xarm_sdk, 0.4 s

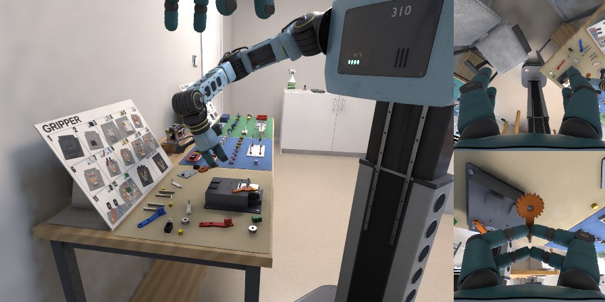R 344 -316 89, -40 0 -91, -14 -99 6, 1, tips 19 -8 109, 19 9 110, -19 7 108, -19 -6 108. L 563 87 448, 0 0 -100, 0 -100 0, 112, tips 19 66 131, 19 -66 131, -19 -66 131, -19 66 131. Base. Camera 695 350 401, -47 -82 -33, -87 50 0
right.set_servo_cartesian([344.1, -316.1, 89.5, 175.9, 23.5, -9.5])
right.set_gripper_position(6)
right.move_thumb(18.6, -7.9, 109.3)
right.move_index(18.6, 9.1, 110.2)
right.move_middle(-18.6, 6.8, 107.8)
right.move_ring(-18.6, -5.6, 107.9)
left.set_servo_cartesian([563.2, 86.6, 447.6, -179.9, 0.2, 0.1])
left.set_gripper_position(850)
left.move_thumb(18.6, 66.1, 131.0)
left.move_index(18.6, -66.1, 131.0)
left.move_middle(-18.6, -66.1, 131.0)
left.move_ring(-18.6, 66.2, 131.0)
base.move(0.0, 0.0, 0.0)

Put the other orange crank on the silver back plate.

right.set_servo_cartesian([322.2, -297.9, 89.8, 175.5, 24.0, 45.2])
right.set_gripper_position(4)
right.move_thumb(18.6, -4.6, 107.0)
right.move_index(18.6, 2.2, 104.2)
right.move_middle(-18.6, 4.3, 106.2)
right.move_ring(-18.6, -3.5, 106.1)
left.set_servo_cartesian([563.2, 86.4, 447.5, -180.0, 0.1, 0.1])
base.move(0.1, 0.0, 0.0)
